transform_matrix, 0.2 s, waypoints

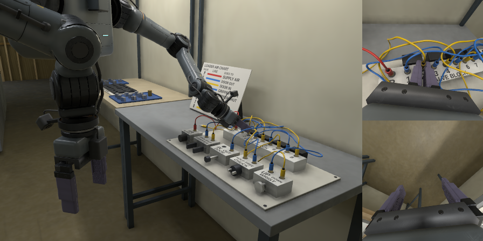R 261 -383 157, 0 0 -100, 0 100 0, 94. L 571 323 81, 75 33 -57, 40 -92 0, 11. Base. Camera 549 -805 456, -21 93 -30, 97 23 1
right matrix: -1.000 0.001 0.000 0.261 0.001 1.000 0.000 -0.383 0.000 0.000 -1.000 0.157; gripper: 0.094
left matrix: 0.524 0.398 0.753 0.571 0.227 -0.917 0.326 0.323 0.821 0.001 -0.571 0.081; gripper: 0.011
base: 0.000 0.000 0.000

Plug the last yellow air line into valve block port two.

right matrix: -1.000 0.000 0.000 0.261 0.000 1.000 0.000 -0.383 0.000 0.000 -1.000 0.157
left matrix: 0.526 0.397 0.752 0.569 0.229 -0.918 0.324 0.323 0.819 0.002 -0.574 0.070; gripper: 0.000
base: 0.000 0.000 -0.001
